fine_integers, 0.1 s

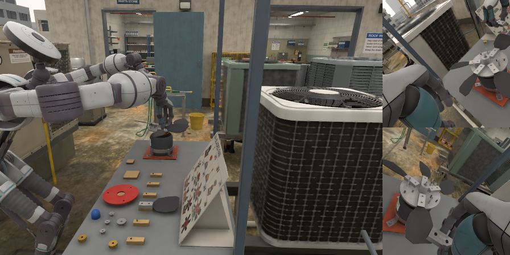R 748 -66 251, 1 -1 -100, 50 87 -1, 18, tips 22 39 153, 33 77 154, 9 77 154. L 638 413 330, 1 0 -100, -89 46 0, 27, tips 21 -35 153, 34 -81 155, 9 -82 155. Base. Camera 752 -1294 637, 10 94 -31, 99 -10 2
74776,-6577,25078,8120,30235,-194,1803,2151,3883,15308,3306,7749,15428,933,7704,15444,63753,41315,33021,-16355,26745,4,2654,2133,-3468,15290,3383,-8120,15461,912,-8204,15480,0,0,0

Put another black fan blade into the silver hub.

76002,208,25392,8874,29958,-93,347,2449,6618,14355,3135,6508,15047,826,6356,14868,63741,41323,32965,-16358,26749,-16,2648,2154,-3496,15305,3335,-8144,15463,909,-8198,15484,-8,-12,0
